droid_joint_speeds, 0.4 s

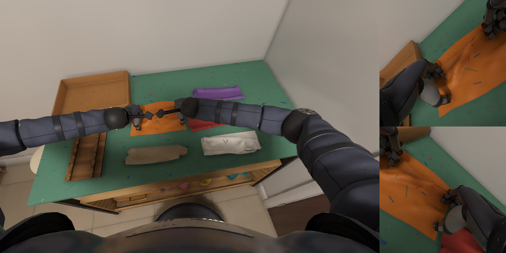R joints 59 15 -89 86 25 -62 70, 553 44 796, 1 4 -100, 97 25 2, 54, tips 15 12 124, 21 80 125, 4 83 125, -13 80 121, -28 82 110. L joints 59 53 -93 108 22 -57 84, 522 223 795, 3 -3 -100, -100 -8 -3, 50, tips 15 -17 124, 21 -77 125, 4 -87 125, -13 -79 122, -28 -81 110. Torso joints 713. Base. Head 0 58. Camera 118 0 1410, 53 0 -85, 0 -100 0

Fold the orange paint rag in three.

[0.01, -0.01, 0.01, -0.03, 0.01, 0.01, -0.02, 0.47, 0.001, 0.032, 0.001, -0.001, -0.009, -0.002, 0.000, -0.003, 0.000, 0.000, -0.013, 0.000, 0.000, -0.012, 0.000, 0.01, -0.01, 0.01, -0.03, 0.02, 0.01, -0.02, 0.51, -0.005, 0.058, 0.010, 0.000, -0.025, 0.002, 0.000, 0.004, 0.002, 0.000, -0.006, 0.000, 0.000, -0.005, 0.000, 0.000, 0.000, 0.000, 0.000, 0.00, 0.00]
